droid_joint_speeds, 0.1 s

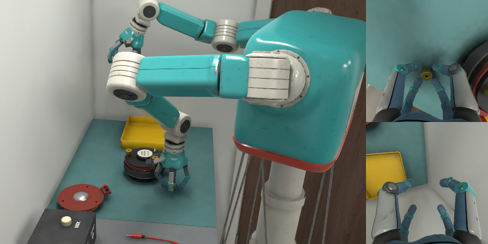R joints 68 20 -34 65 44 -89 65, 646 -119 299, 41 11 -91, 83 -45 32, 70, tips 0 -42 124, 41 0 123, 0 42 123, -42 0 123. L joints 81 23 -116 101 -110 49 124, 322 86 25, -1 -1 -100, 94 35 -1, 33, tips 0 24 123, 23 0 123, 0 -23 123, -23 0 123. Torso joints 611. Base. Camera -169 1128 801, 37 -82 -44, -90 -44 7

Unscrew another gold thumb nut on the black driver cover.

[0.00, 0.00, 0.00, 0.00, 0.00, 0.00, 0.00, 0.45, 0.000, 0.000, 0.000, 0.000, 0.000, 0.000, 0.000, 0.000, 0.000, 0.000, 0.000, 0.000, 0.12, 0.01, -0.04, 0.08, 0.07, -0.03, -0.48, 0.71, 0.000, 0.000, 0.000, 0.010, 0.000, 0.000, 0.000, 0.000, 0.000, 0.000, 0.000, 0.000, 0.000, 0.000, 0.000, 0.00]
